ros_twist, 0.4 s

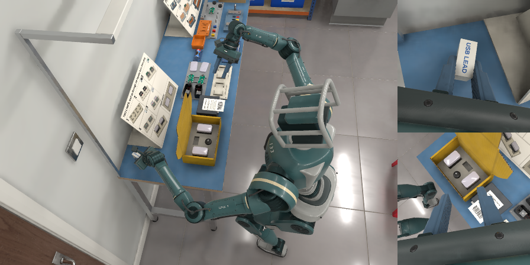R 477 -189 352, 11 63 -77, 99 -17 0, 40. L 718 241 59, 71 -10 -70, -15 -99 0, 22. Base. Camera -3 700 1480, 31 -43 -85, -88 -48 -8

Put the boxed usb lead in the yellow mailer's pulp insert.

right_twist: {linear: {x: 0.000, y: 0.000, z: 0.000}, angular: {x: 0.00, y: 0.00, z: 0.00}}
right_gripper: {position: 0.040}
left_twist: {linear: {x: -0.213, y: 0.115, z: 0.058}, angular: {x: 0.00, y: 0.00, z: -0.58}}
left_gripper: {position: 0.000}
cmd_vel: {linear: {x: 0.000, y: 0.000}, angular: {z: 0.000}}
